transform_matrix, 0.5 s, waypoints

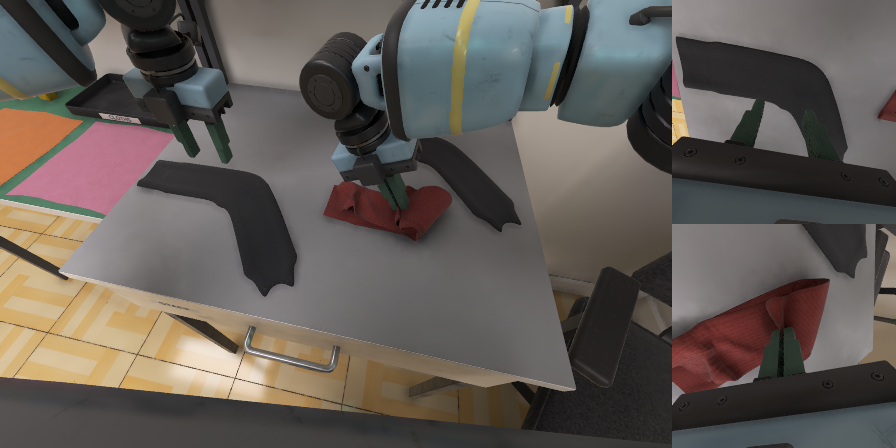R 525 -70 161, -12 -48 -87, -22 -84 50, 3. L 558 236 213, -1 0 -100, -16 -99 0, 47. Base. Head 5 55. Camera 231 6 504, 57 5 -82, 9 -100 0
right matrix: 0.968 -0.222 -0.119 0.525 -0.251 -0.838 -0.485 -0.070 0.008 0.499 -0.866 0.161; gripper: 0.003
left matrix: 0.987 -0.158 -0.009 0.558 -0.157 -0.988 0.005 0.236 -0.010 -0.003 -1.000 0.213; gripper: 0.047
base: 0.000 0.000 0.000
head: 0.085 0.959

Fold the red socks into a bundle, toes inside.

right matrix: 0.968 -0.221 -0.119 0.525 -0.251 -0.838 -0.485 -0.067 0.008 0.500 -0.866 0.150; gripper: 0.000
left matrix: 0.987 -0.157 -0.009 0.558 -0.157 -0.988 0.005 0.236 -0.009 -0.003 -1.000 0.213
head: 0.083 0.958
